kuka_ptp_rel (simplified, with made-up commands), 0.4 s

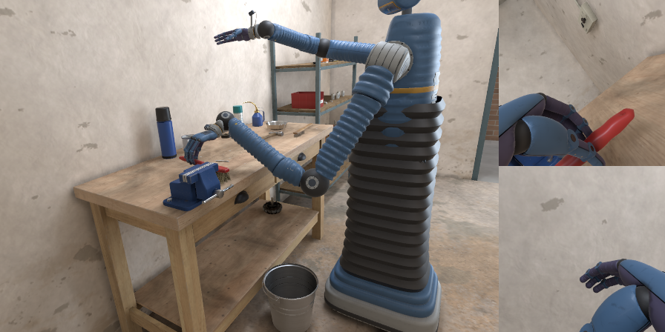R joints 99 22 -80 97 -154 61 -32, 844 164 1454, 54 80 -26, 84 -53 11, 116, tips 15 -27 139, 23 111 142, 6 111 142, -11 111 137. L joints 20 24 2 102 -36 -97 68, 701 625 945, 21 40 -89, -6 -91 -42, 20, tips 14 -21 145, 22 -58 141, 6 -55 143, -10 -57 138. Torso joints 462. Camera -222 1550 1340, 53 -78 -32, -84 -54 -6

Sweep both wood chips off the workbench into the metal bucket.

R: PTP_REL {A1 -0.02, A2 -0.07, A3 -0.04, A4 -0.06, A5 -0.04, A6 0.02, A7 0.01}
L: PTP_REL {A1 -1.03, A2 -3.56, A3 -4.90, A4 5.23, A5 -3.30, A6 -4.08, A7 -0.34}
L: GRIP(4.8)
